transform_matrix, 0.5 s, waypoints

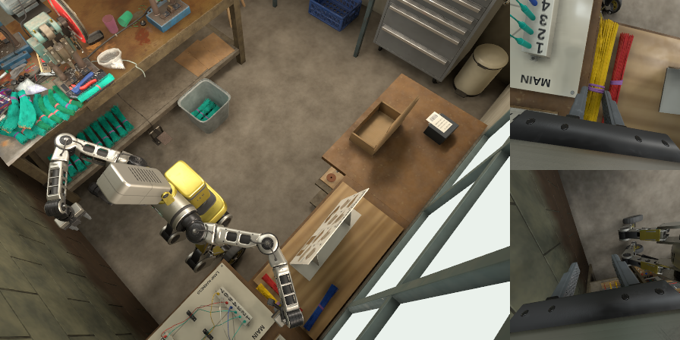R 381 -222 221, -1 0 -100, -100 1 1, 60. L 20 654 82, 0 -34 -94, -100 2 0, 27. Base. Camera 103 698 1697, -27 -32 -91, -70 72 -5
right matrix: -0.008 -1.000 -0.006 0.381 -1.000 0.008 -0.001 -0.222 0.001 0.006 -1.000 0.221; gripper: 0.060
left matrix: -0.024 -1.000 -0.004 0.020 -0.939 0.024 -0.343 0.654 0.343 -0.004 -0.939 0.082; gripper: 0.027
base: 0.000 0.000 0.000

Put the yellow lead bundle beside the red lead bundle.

left matrix: -0.002 -1.000 -0.001 -0.029 -0.938 0.002 -0.346 0.628 0.346 0.000 -0.938 0.055; gripper: 0.017
